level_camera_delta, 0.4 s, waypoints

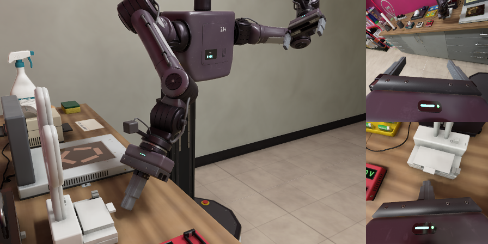R -119 388 587, -41 76 -51, -78 1 63, 0. L 403 88 1109, -35 51 -79, -69 43 59, 110. Camera 415, 0 33 94, 100 0 0

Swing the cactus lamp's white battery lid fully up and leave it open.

R486505485497495502501 L499500500500500500500
